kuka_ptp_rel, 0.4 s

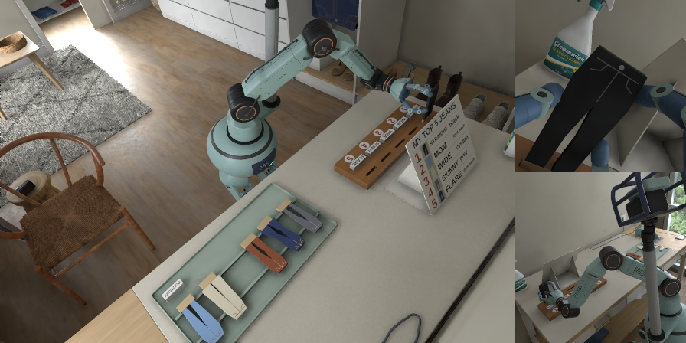R joints -60 44 94 60 -78 51, 486 476 128, 100 1 -1, 1 -100 5, 67, tips 0 -45 146, 35 21 146, -34 19 146. Torso joints 189. Base. Camera 912 -621 1001, -57 37 -74, 67 73 -15

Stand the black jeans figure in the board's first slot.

PTP_REL {A1 -0.20, A2 0.88, A3 -1.10, A4 0.94, A5 -0.73, A6 -0.61}
GRIP(51.7)
SET_thumb({thumb_x 0.0, thumb_y -1.4, thumb_z 0.3})
SET_index({index_x 0.9, index_y 0.9, index_z 0.1})
SET_middle({middle_x -1.4, middle_y 0.5, middle_z 0.0})
